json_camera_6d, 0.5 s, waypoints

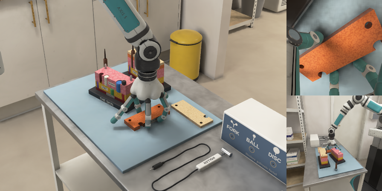R 12 67 1306, 0 84 54, 62 42 -66, 68, tips 0 -41 147, 113 -36 129, 25 34 146, -25 35 147, -109 -35 132. Base. Camera 793, 0 -84 -54
{"arm": {"position": [0.012, 0.067, 1.306], "rotation": [0.783, -0.339, 0.522, 0.622, 0.425, -0.657], "gripper": 0.068, "thumb": [0.000, -0.041, 0.147], "index": [0.113, -0.036, 0.129], "middle": [0.025, 0.034, 0.146], "ring": [-0.025, 0.035, 0.147], "little": [-0.109, -0.035, 0.132]}, "base": [0.000, 0.000, 0.000]}

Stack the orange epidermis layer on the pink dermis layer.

{"arm": {"position": [0.011, 0.068, 1.306], "rotation": [0.783, -0.339, 0.522, 0.622, 0.425, -0.657], "gripper": 0.044, "thumb": [0.000, -0.020, 0.140], "index": [0.107, -0.035, 0.134], "middle": [0.015, 0.021, 0.142], "ring": [-0.015, 0.021, 0.142], "little": [-0.108, -0.035, 0.132]}, "base": [0.000, 0.000, 0.000]}
